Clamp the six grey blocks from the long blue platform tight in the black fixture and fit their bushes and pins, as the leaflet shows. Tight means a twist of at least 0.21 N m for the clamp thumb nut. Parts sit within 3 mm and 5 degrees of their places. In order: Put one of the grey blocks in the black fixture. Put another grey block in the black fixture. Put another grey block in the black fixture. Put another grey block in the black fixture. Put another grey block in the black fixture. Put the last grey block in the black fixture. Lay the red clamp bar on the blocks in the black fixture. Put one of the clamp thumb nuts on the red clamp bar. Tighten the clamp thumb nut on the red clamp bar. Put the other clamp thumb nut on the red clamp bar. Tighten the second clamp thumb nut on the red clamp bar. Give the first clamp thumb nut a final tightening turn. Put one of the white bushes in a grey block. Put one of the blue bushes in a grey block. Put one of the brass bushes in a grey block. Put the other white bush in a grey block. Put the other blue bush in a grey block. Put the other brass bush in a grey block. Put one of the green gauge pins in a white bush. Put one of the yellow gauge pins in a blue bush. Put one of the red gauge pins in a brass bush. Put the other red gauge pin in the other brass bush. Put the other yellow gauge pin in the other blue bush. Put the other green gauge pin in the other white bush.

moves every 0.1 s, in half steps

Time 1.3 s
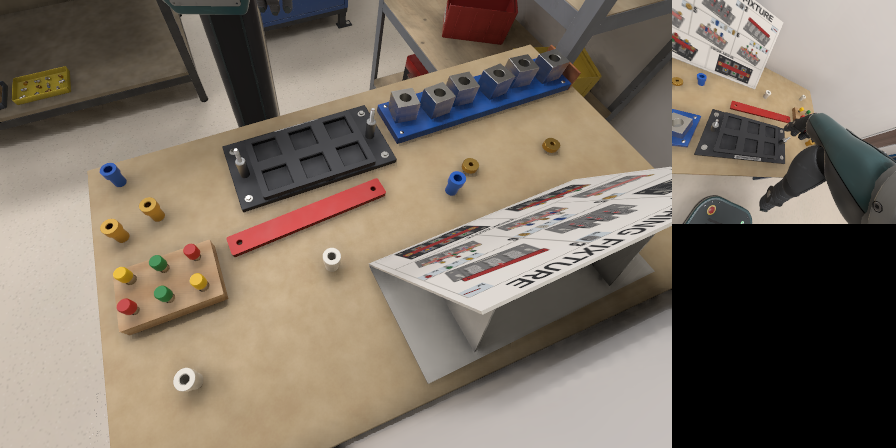C563 R479573386500600501500501400096t515488623i521606624m504606625r487607622l472604602e406511375

R501500502
hold
Ri501500500r500489501l500498501
Ri502500500m501500500r500458494l502476507
Rm502500500r502436467l506446496
Rm502500500r503447447l507438468
Ri501500500r502475452l504460454
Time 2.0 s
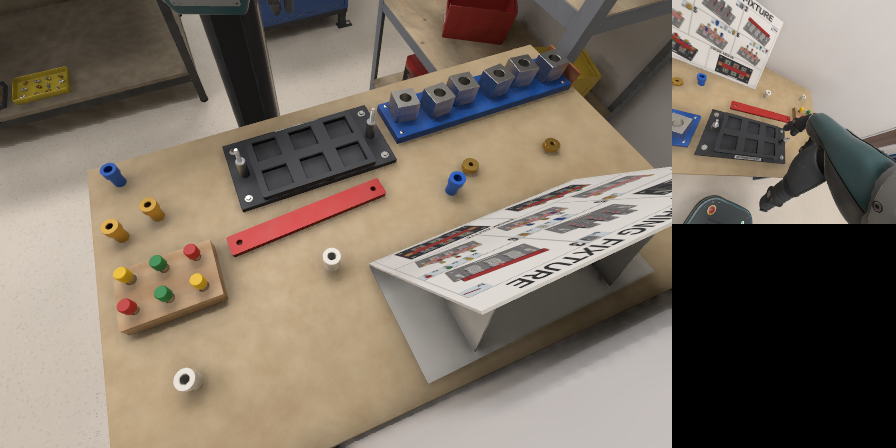C563 R479573386500600501500501400096t515488623i523605624m505606625r488552605l476565606e406511375

hold
Rl501500485
Rr500500498l501500497
R499494503l501500498
R499482503e500482500
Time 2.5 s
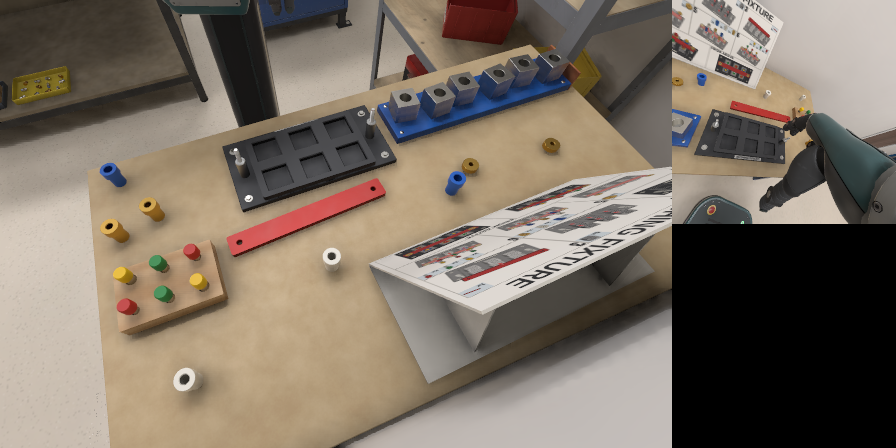C563 R479573386500600501500501400096t515488623i524605624m506606625r490540567l479539563e406511375

R501466502r500500499l500500498e500466500
R501454502l500500498e500458500
R501450502e498458501
R501452502e498458501
R499460503e500460500
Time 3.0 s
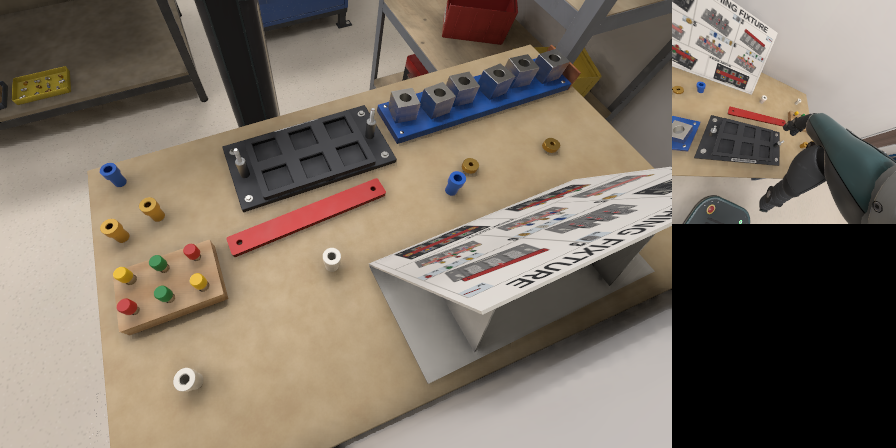C563 R479562386500600501499501400096t515488623i524605624m506606625r490540566l478539560e405500376

R499460503e500460500
R501460502e500460500
R501460502e500460500
R501470504e503462497
R500486504e503474497
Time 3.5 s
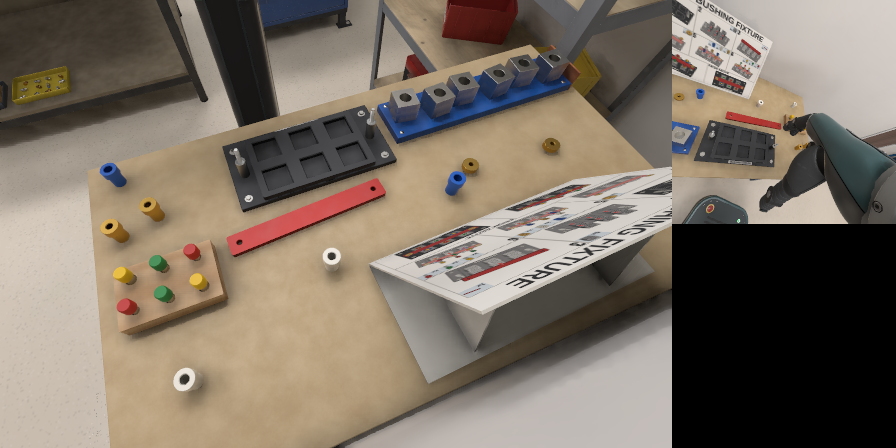C563 R479551386500600501500501400096t515488623i524605624m506606625r490540566l478539560e405490376

R501498502
hold
R501498502
hold
hold
R500498500
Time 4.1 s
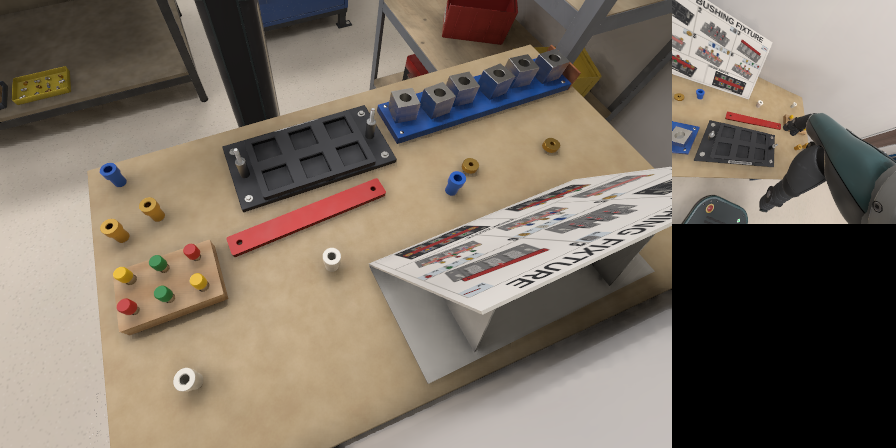C563 R479551386500600501500501400096t515488623i524605624m506606625r490540566l478539560e406488375

R497496493499498498500
R495494481500498496500e480516478
R489492468502496493500e469528465
R485494452503494490500e457538457
R478496440503496490500e446548450
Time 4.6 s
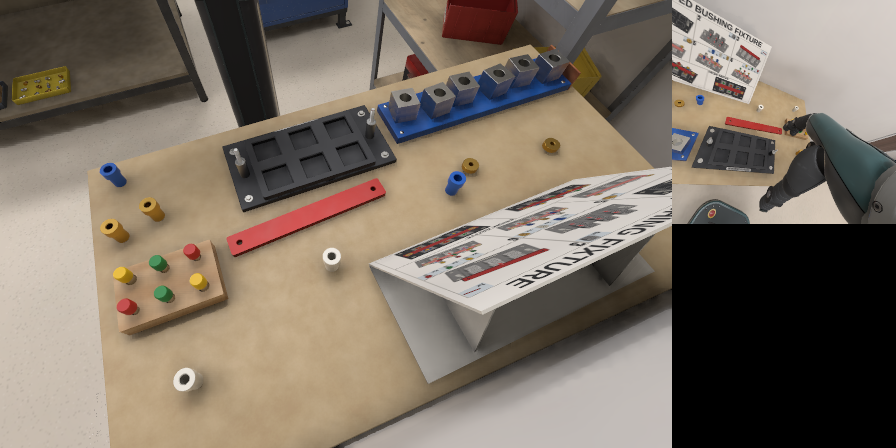C563 R477549379505600502503502400096t515488623i524605624m506606625r490540566l478539560e399494369

R470500430502496488500e438560447
R464506420500496489500e429572444
R454516411500500489500e421586447
R443530404498502490500e416598456
R432544404497504493500e411608464
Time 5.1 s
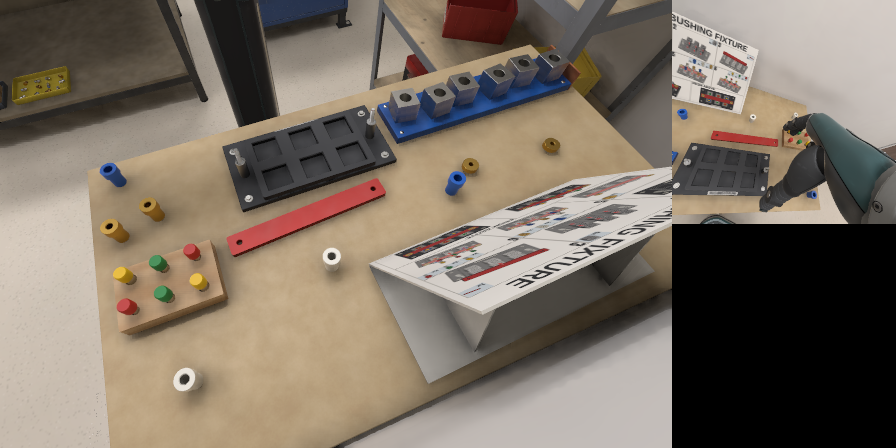C563 R468552358514599504505503400096t515488623i524605624m506606625r490540566l478539560e379515355

R425556407496506495500e411610477
R416568413497510499500e412614489
R410578424497512503500e417612502
R406586436498512507500e418608515
R405588449497510510500
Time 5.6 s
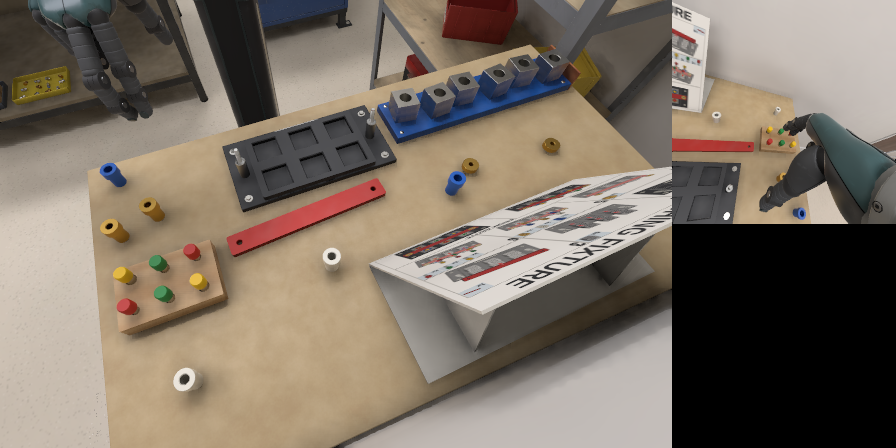C563 R442572332515599501496502400096t515488623i524605624m506606625r490540566l478539560e356545353

R407586461498510512500
R415578475499510513500e443586535
R423570485499510513500e456588535
R434562491501508513500e462562534
R447546497500506511500e467536530
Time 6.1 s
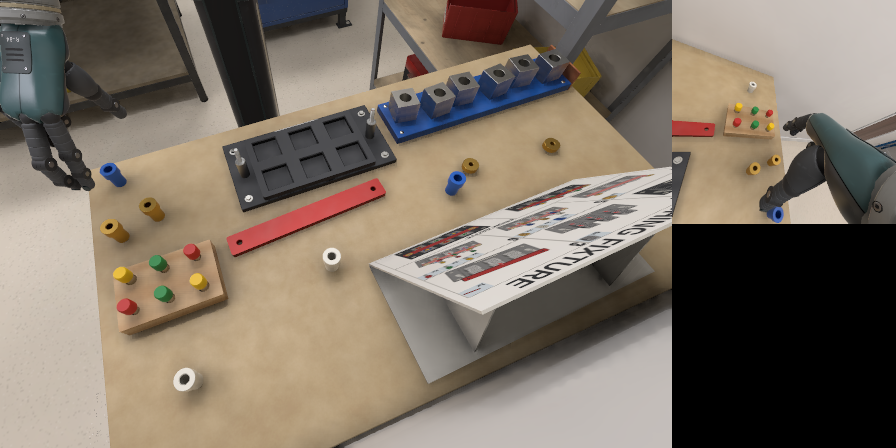C563 R419593325504600500488500401096t515488623i524605624m506606625r490540566l478539560e341564362

R464530501501504508500e476522522
R482516503e488514513
R496506501
hold
hold
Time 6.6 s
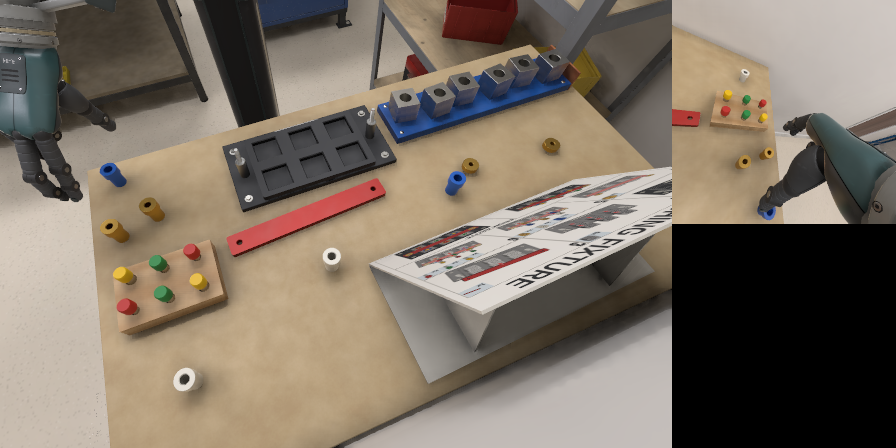C563 R414597325501600500486500401096t515488623i524605624m506606625r490540566l478539560e338567366

hold
hold
hold
R503498503
R504498505
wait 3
B499502502
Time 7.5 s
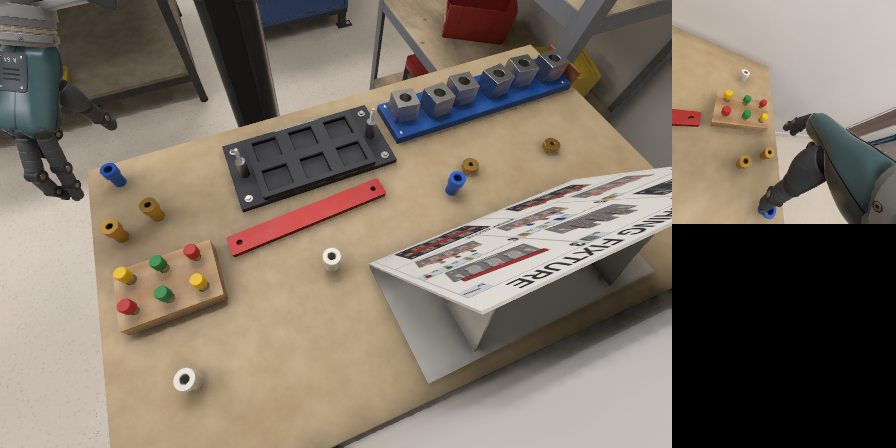C563 R414597325501600500486500401096t515488623i524605624m506606625r490540566l478539560e338567365

B496509506
B490519513
R508498503499500503500 B485529520
B480537527
B476544532
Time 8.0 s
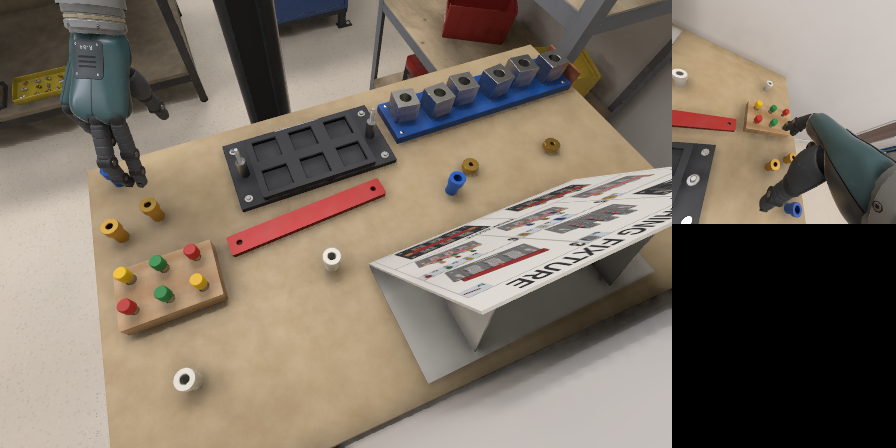C563 R432597331500600500492500400096t515488623i524605624m506606625r490540566l478539560e355567366

B472550537
B470555540
B468557542
B468558543
B468558543
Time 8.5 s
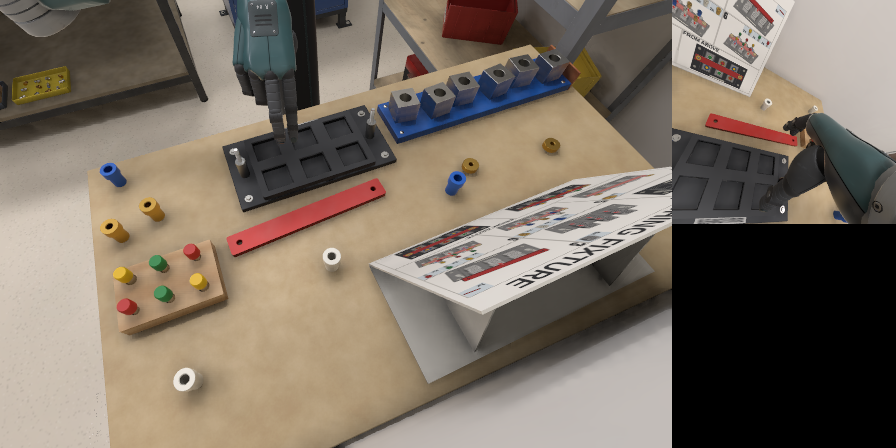C563 R479597350500600500507500400096t515488623i524605624m506606625r490540566l478539560e396567373

B469557542
B470553539
B473548535
B477542530
B482535525
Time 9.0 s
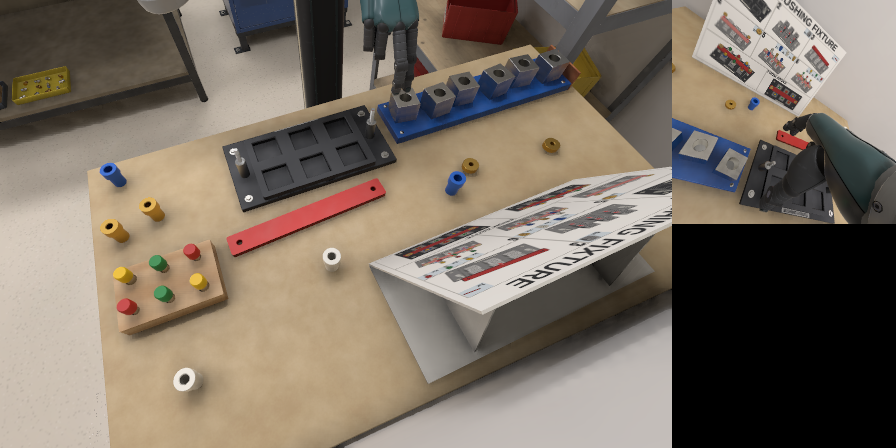C563 R519597374500600500521500402096t515488623i524605624m506606625r490540566l478539560e433567385

B487526519
B492516513
B497507505
hold
hold
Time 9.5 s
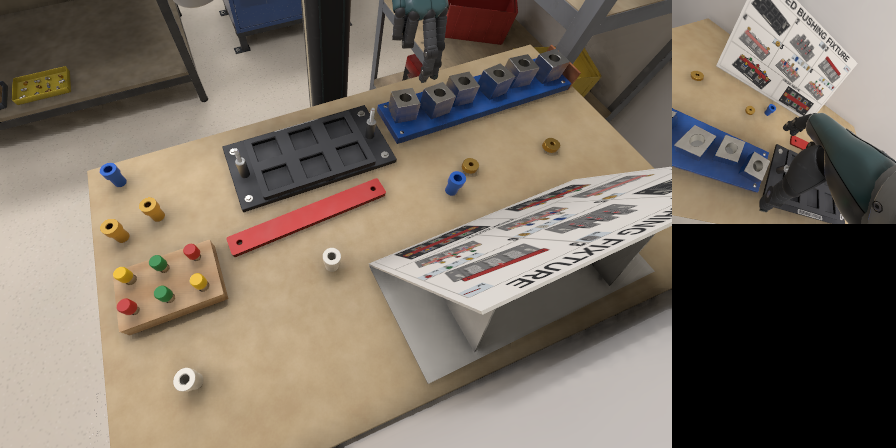C563 R530597382500600500525500403096t515488623i524605624m506606625r490540566l478539560e444567390

hold
hold
hold
hold
hold
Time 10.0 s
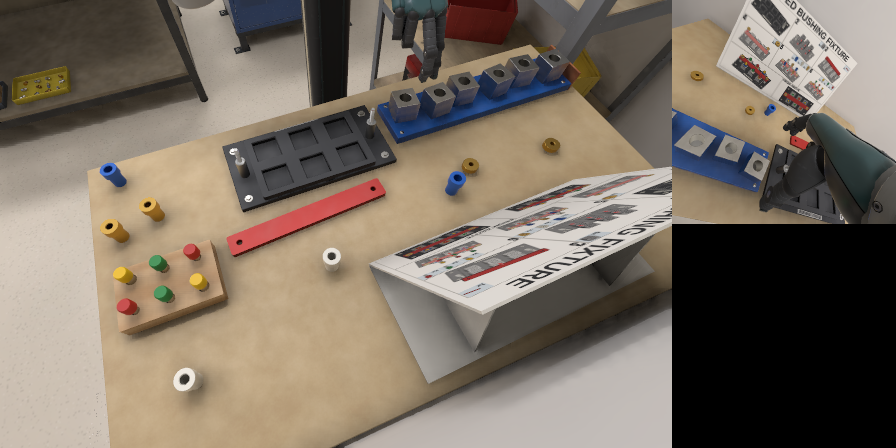C563 R530597382500600500525500403096t515488623i524605624m506606625r490540566l478539560e444567389

hold
R501518502t500505501i500492501m500495500
R501538502t500510501i500486501m500489500
R500558500t500511501i500486501m500488500
R500568500t500513500i500489500m500488500
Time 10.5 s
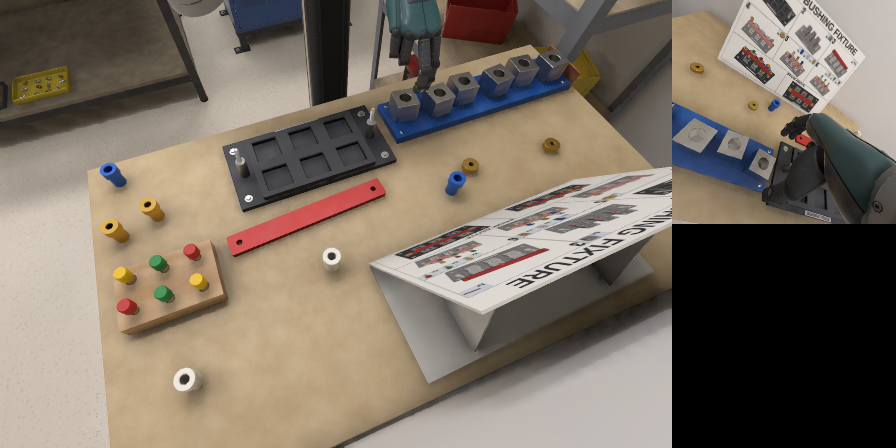C563 R530607381500600500525500403080t515498624i524591626m506595625r490540566l478539560e443571391

R500558500t500512500i500489500m500488500
R501540502t500512500i500496500m500488500
R501520502t500507500i500496500m500495500
Rt500505500i500497500m500495500
Rt500509499i500494499m500496499r500500499l501500499
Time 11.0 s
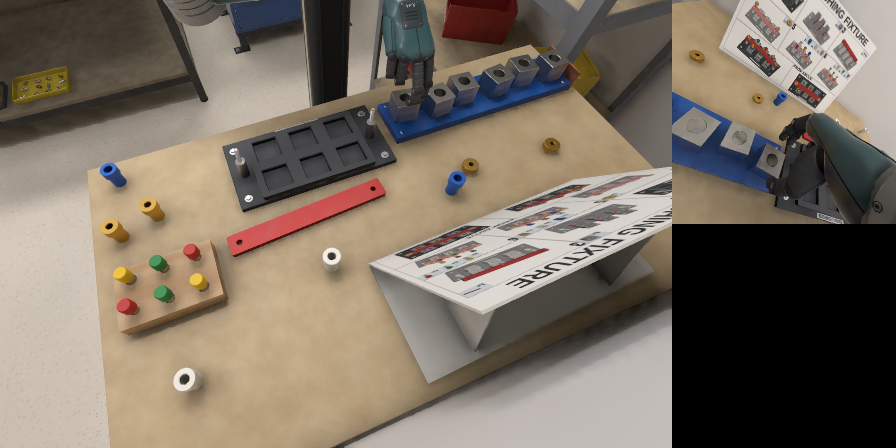C563 R530614381500600500525500403056t515511624i524582626m506583625r490540566l478539560e442576393

Rt500501500i500499500m500498500r500501500
R501502502t500510499i500495499m500495499r500500499
R501512502t500497500i500501500m500501500r500500501
R501526502501502502500i500501500e499506503
R503536503t500494501e501512504
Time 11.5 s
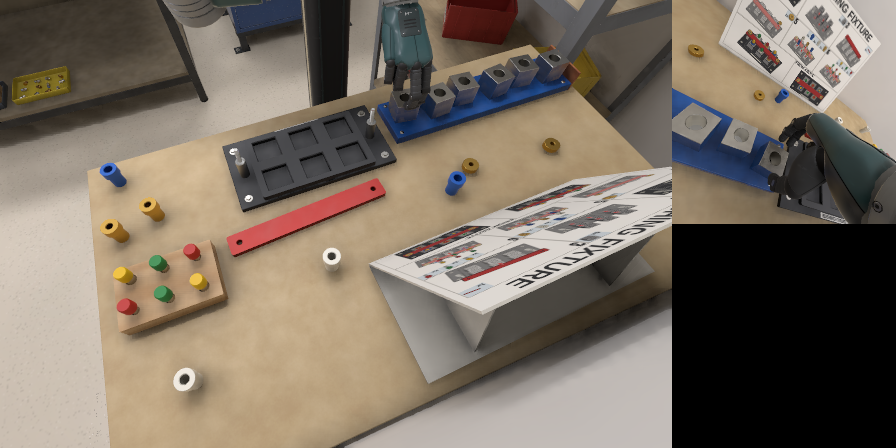C563 R529618381499600501524501403052t515514624i524581625m506581625r490540566l479539559e442577393

R503538503e496514506
R501532502
R501522502
hold
R501502504
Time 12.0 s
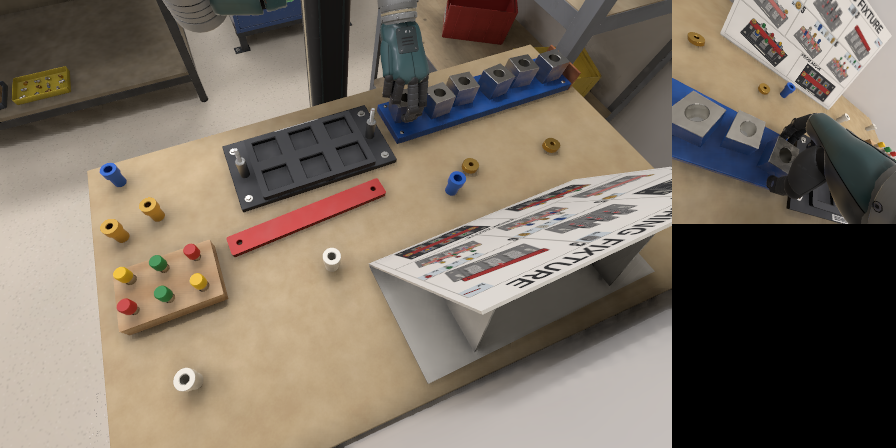C563 R530625381499600501524501403054t515512625i524581625m506582625r490540566l479539559e442579394

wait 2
Rt500506500i500494500m500495501
Rt500512500i500489500m500489501
Ri500489500m500488500
Rt500510499i500497500m500497499r500500499
Rt502524494i499491498m500492497r500500497l500500498
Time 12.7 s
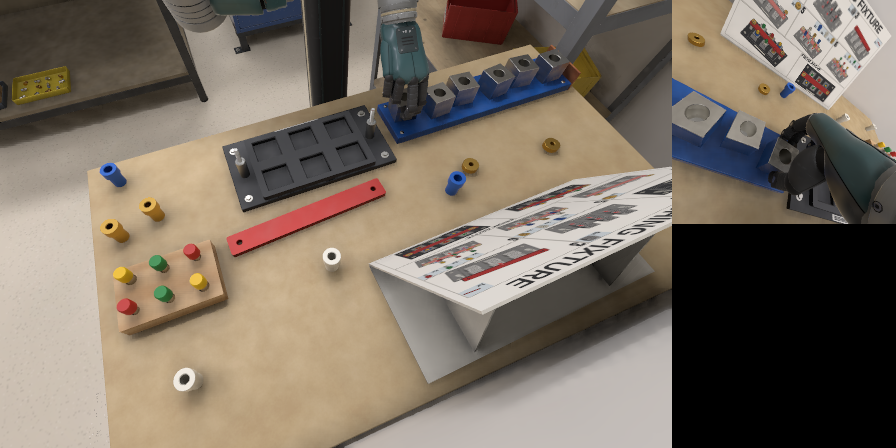C563 R530624381499600500524501403040t515518625i524574626m506574626r490540566l479539559e442579394

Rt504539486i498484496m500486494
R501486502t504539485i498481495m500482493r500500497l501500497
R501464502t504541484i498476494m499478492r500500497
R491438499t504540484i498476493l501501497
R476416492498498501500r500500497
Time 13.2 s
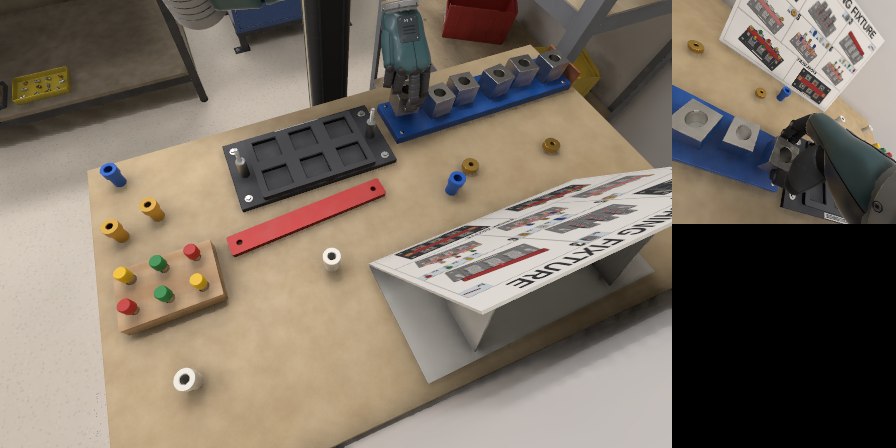C563 R529620381499600501524501403037t515522624i524574626m506575625r490540562l479539556e441577393

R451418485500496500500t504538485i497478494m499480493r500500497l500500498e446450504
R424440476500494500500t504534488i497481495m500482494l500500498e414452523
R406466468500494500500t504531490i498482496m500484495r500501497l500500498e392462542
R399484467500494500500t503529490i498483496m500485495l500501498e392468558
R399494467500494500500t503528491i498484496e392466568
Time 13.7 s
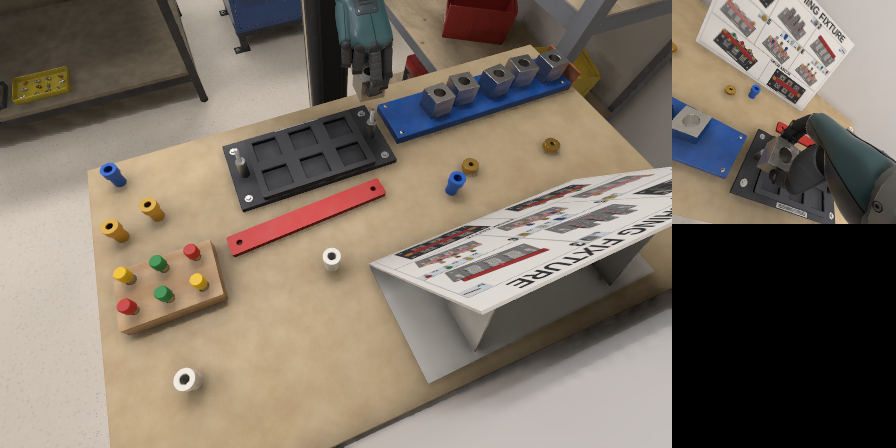C563 R508604373499600500529500404038t515521625i524574625m507574625r490540558l479540552e419566401

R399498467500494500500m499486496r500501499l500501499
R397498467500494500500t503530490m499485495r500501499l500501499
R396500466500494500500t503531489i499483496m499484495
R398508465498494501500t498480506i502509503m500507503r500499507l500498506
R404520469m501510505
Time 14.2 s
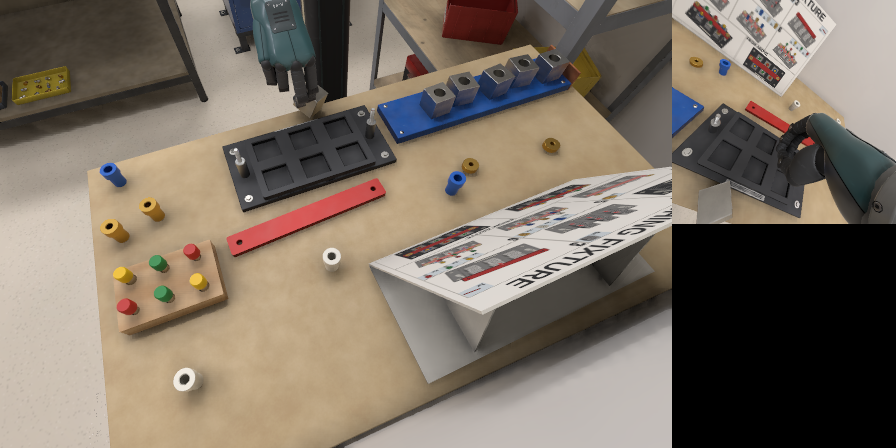C563 R480605363500600500534500406000t517548617i522560623m506559621r490541557l478541552e396556421

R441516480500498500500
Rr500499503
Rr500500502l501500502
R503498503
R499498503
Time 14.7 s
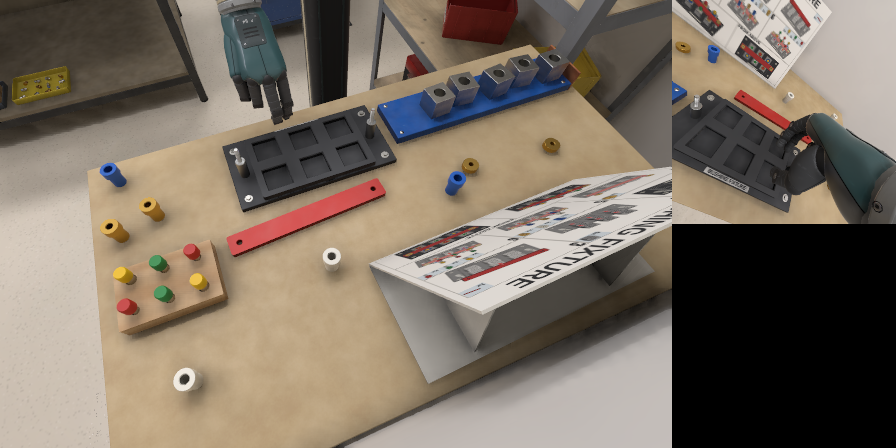C563 R473607360500600500535500406030t515524624i524569625m507569625r491540565l479539559e393554426

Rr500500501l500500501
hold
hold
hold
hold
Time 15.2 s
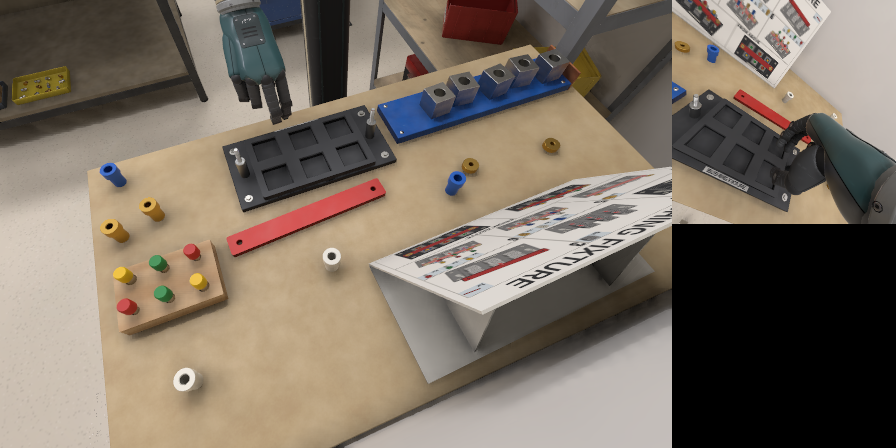C563 R472607360500600500535500406030t515524624i524569625m507569625r491540566l479539559e393554426

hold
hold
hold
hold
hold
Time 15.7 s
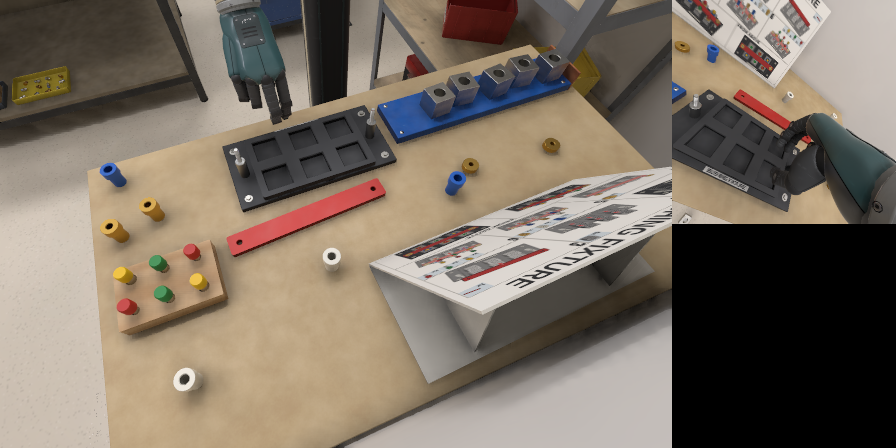C563 R472607360500600500535500406030t515524624i524569625m507569625r491540566l479539559e393554426

hold
hold
hold
hold
R488500520500496500500t500494500i500507500m500507500
R473500541500490500500t500488500i500512500m500512500
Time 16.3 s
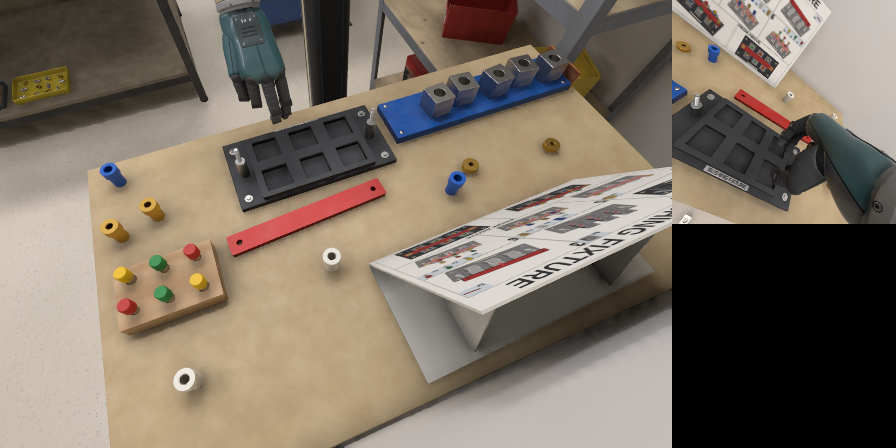C563 R472607361500600500536500407030t515524624i524569625m507569625r491540566l479539559e392553428

R454498563500478500500i500512500m500512499
R440498577500466500500t500492500m500507500
R434500584500456500500
R435502586500450500500e477438616
R438504578500450500500e487452604
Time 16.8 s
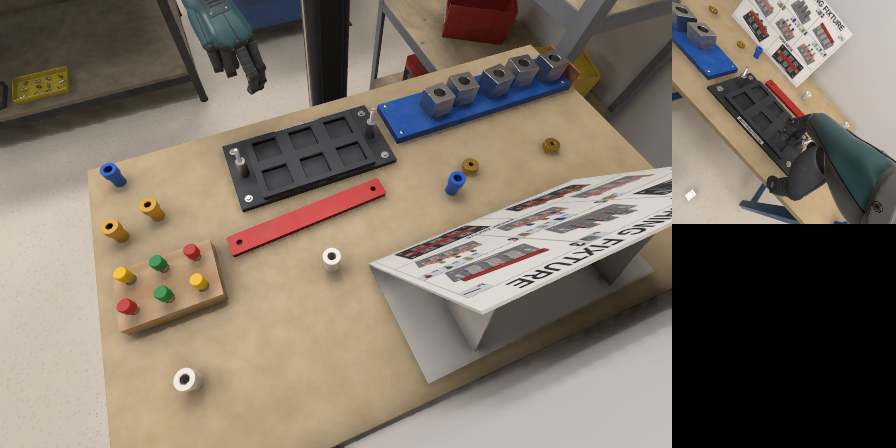C563 R456607381500600500564500424055t515511624i524582625m507582625r491540566l479539559e383539455

R444506571500452500500e494474588
R446518571503450501500e495496575
R447532572503444501500
R452550568502440499500
R461570560502440499500
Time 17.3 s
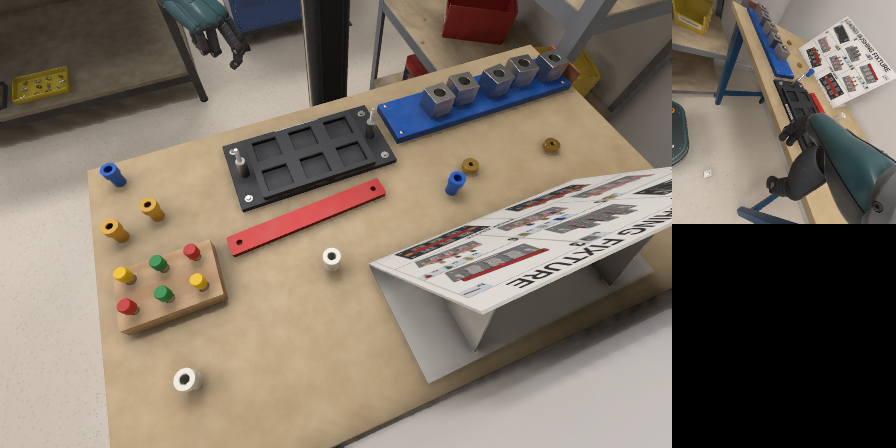C563 R441614400500600500593500463056t515511624i524582625m507582625r491540566l479539559e382537473

R474588549502440499500
R486598536503442501500
R496602523501446502500
R501604514501452502500
R506606510500460500500
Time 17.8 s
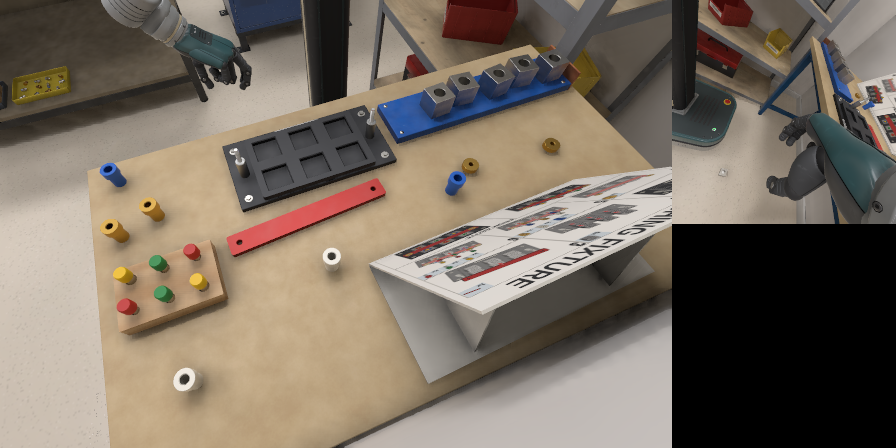C563 R437637409500600500600500509056t515511624i524582625m507582625r491540566l479539559e381544459

R509606507500470500500
R510604505500480500500
R510602505
R513602506
R519602503
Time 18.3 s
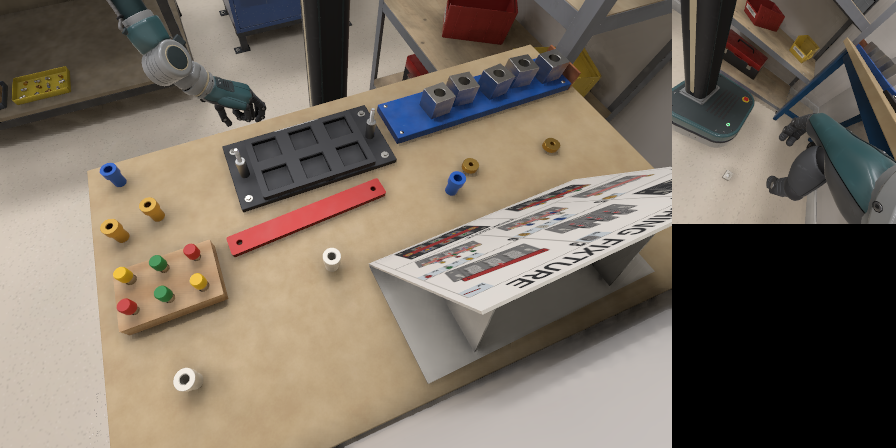C563 R439669410501600501596499529056t515511624i524582625m507582625r491540566l479539559e388554435

R526600501e541562435
R535598497e541578452
R543594496498500501500e540586469
R546590492e540588482
R541576495e536580492
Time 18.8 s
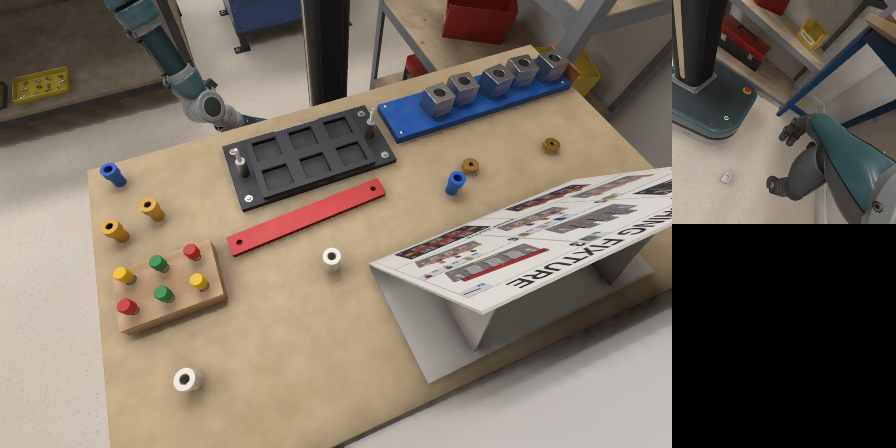C563 R449696409500600501596499529056t515511624i524582625m507582625r491540566l479539559e400575422

R531554496e526560501
R519530499e515536505
hold
R502500499
hold
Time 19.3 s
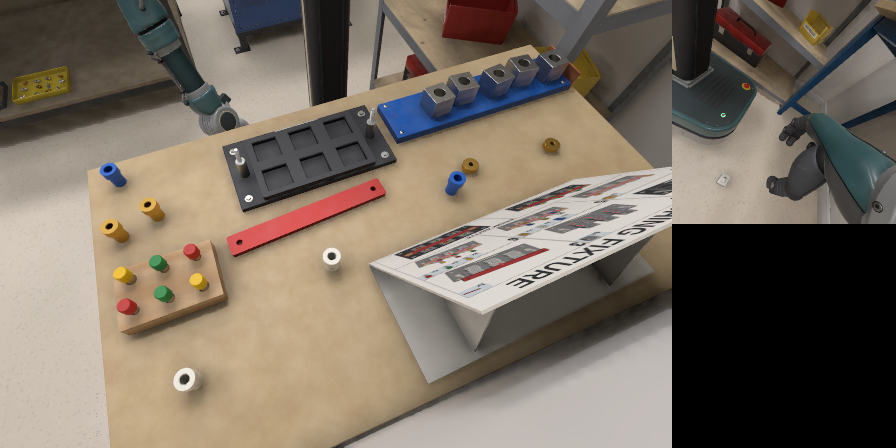C563 R453704408500600500596500528056t515511624i524582625m507582625r491540566l479539559e404584422

hold
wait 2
R499502503
R501508502e500512500
R501516502e500518500
R501522502e500524500
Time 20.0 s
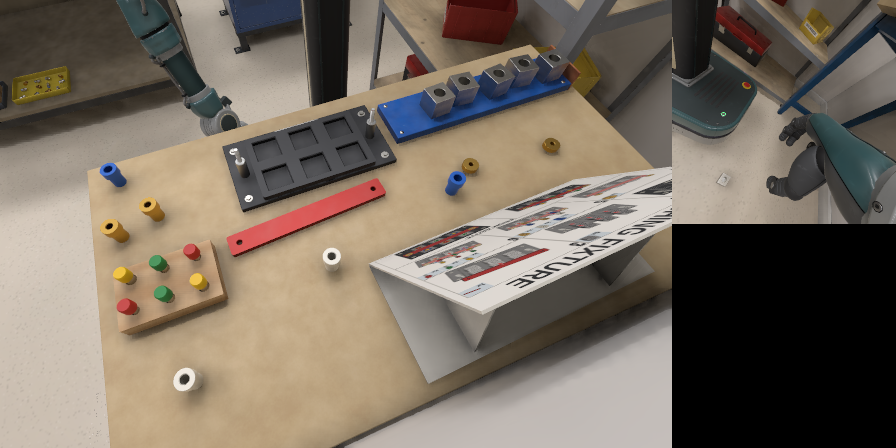C563 R453706408500600500596500528056t515511624i524582625m507582625r491540566l479539559e404586422

R501526502e500530500
R501532502e500536500
R501538502e501542502
R501546502e503548501
R501550502e504552500
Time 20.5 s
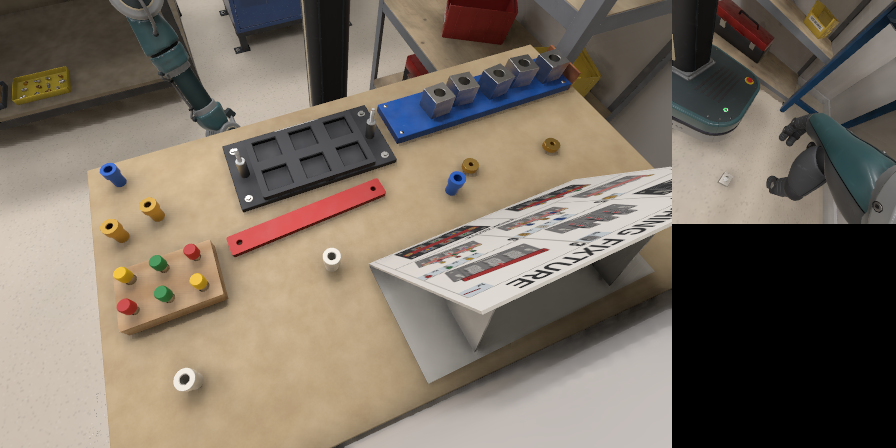C563 R453718408500600500596500529056t515511624i524582625m507582625r491540566l479539559e404596422

R501546502e503550501
R501540502e501544502
R503536501e500540500
R503538501e500540500
R501538502e500542500
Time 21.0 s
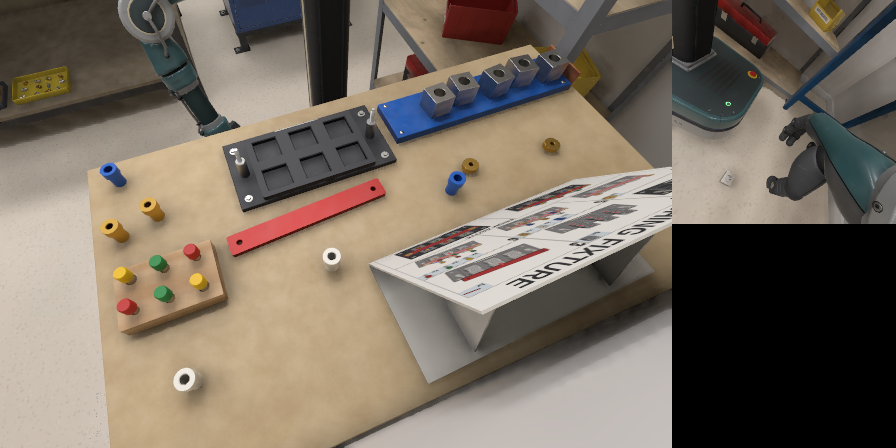C563 R453728408500600500596500529056t515511624i524582625m507582625r491540566l479539559e405608422

R500540500e501544502
R500538500e500542500
R501540502e500542500
R501542502e500544500
R501544502e501548502
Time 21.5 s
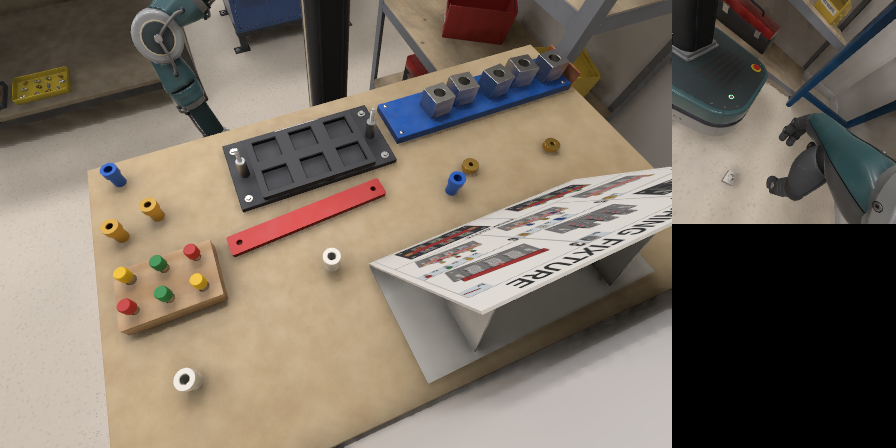C563 R453741408500600500596500529056t515511624i524582625m507582625r491540566l479539559e405619422

R501540502e501544502
R501534502e500538500
R503534501e500538500
R502536499e500540500
R500538500e500542500
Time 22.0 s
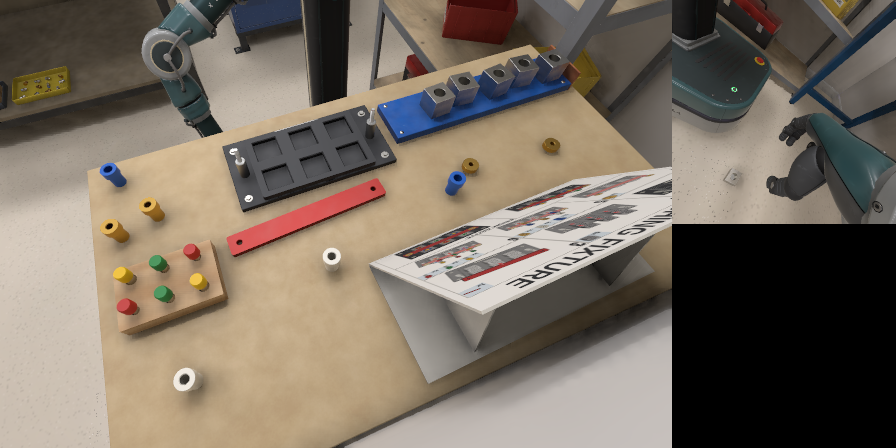C563 R453751408500600500596500528056t515511624i524582625m507582625r491540566l479539559e404630422

R501542502e502544499
R501542502e503544501
R501536502e501540502
R501534502e500538500
R500536500e500540500
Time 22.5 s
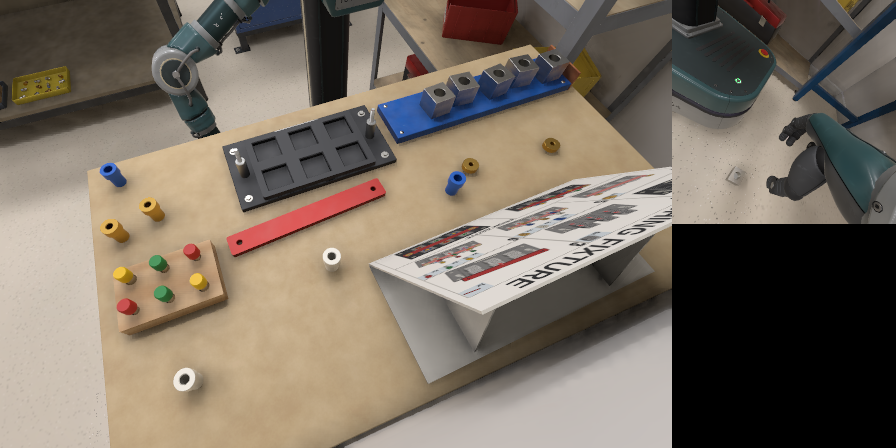C563 R453762408500600500596500529056t515511624i524582625m507582625r491540566l479539559e405640422

R500538500e500542500
R501538502e500542500
R501540502e500544500
R500542500e501546502
R500540500e500544500
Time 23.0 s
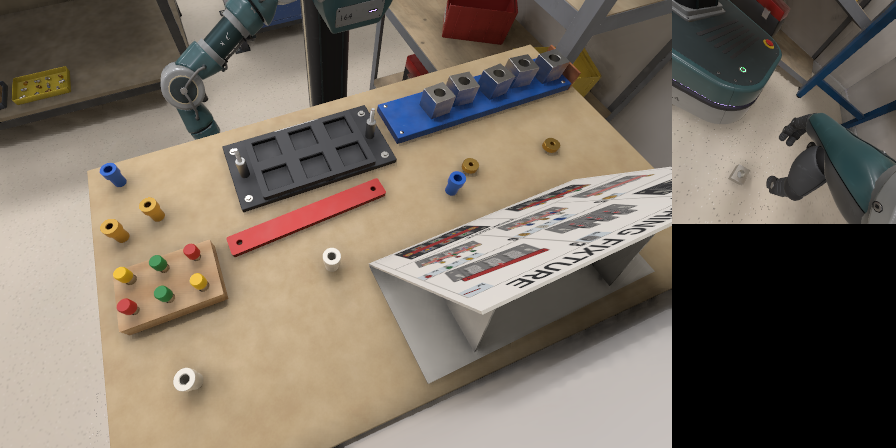C563 R453773408500600500596500528056t515511624i524582625m507582625r491540566l479539559e405652423

R501542502e502544499
R501540502e500542500
R501540502e501544502
R500536500e500540500
R500538500e500542500
